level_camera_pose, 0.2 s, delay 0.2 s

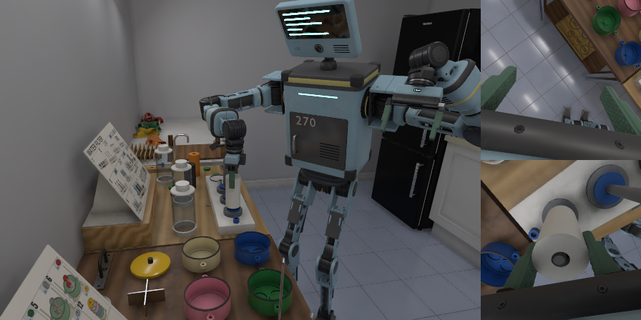R -20 479 1093, -1 100 0, 14 0 99, 56. L 453 199 811, -28 90 -34, -79 -1 62, 110. Base. Camera 654, 0 33 94, 100 -1 0
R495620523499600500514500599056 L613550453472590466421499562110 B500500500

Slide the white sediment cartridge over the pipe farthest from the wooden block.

R495622523499600500514500599051
